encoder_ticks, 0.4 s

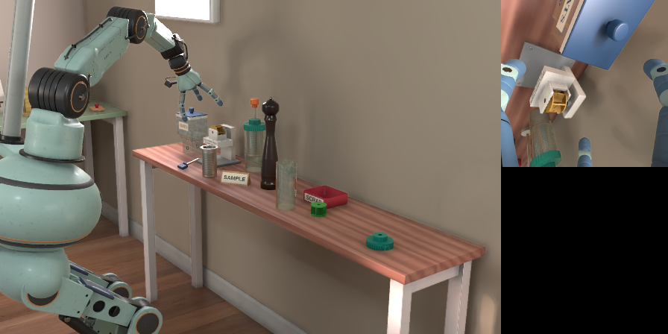R joints -38 52 52 -31 49 52, 624 404 199, 47 0 -88, 88 1 47, 142, tips 0 -79 146, 69 40 147, -70 40 147. Torso joints 163. Base. Camera -609 -1684 649, 55 79 -27, 82 -57 0
1619,2634,2637,1695,2601,2642,142,0,-79,146,69,40,147,-70,40,147,163,0,0,2048

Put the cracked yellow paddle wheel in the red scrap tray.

1687,2560,2749,1779,2579,2542,142,0,-79,147,70,39,147,-70,40,147,163,0,0,2048
